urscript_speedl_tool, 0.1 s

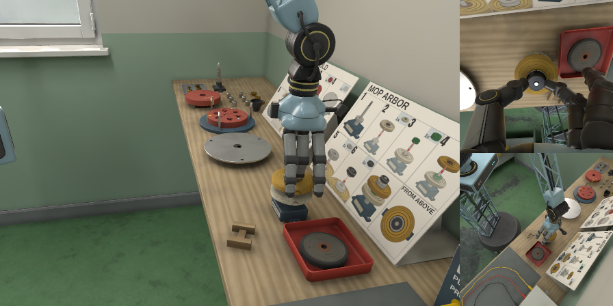R 157 390 705, -1 100 0, 8 0 -100, 28, tips 0 -27 175, 30 95 176, 0 24 177, -30 94 176. Base. Camera 1372, 1 45 89, 100 -2 0

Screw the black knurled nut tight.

speedl(in_tool([0.000, 0.000, -0.006, 0.00, 0.00, 0.00]), a=5)
rq_move(230)
set_thumb([0.000, -0.086, 0.030])
set_index([0.000, 0.000, 0.000])
set_middle([0.000, 0.135, 0.050])
set_ring([0.000, 0.000, 0.000])
set_base([0.000, 0.000, 0.00])
